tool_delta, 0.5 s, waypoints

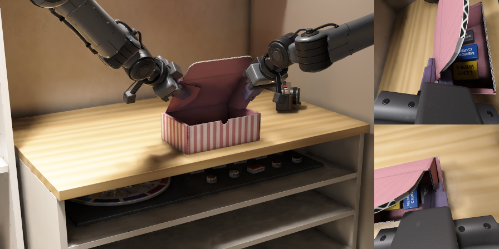R 156 407 1583, -36 68 65, 88 1 48, 2. L -16 386 1539, 49 52 70, 31 64 -70, 8. Base. Camera 527, 0 29 96, 100 1 0

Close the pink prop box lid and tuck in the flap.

R500500500500501500520 L500500500500500500492 B500500500
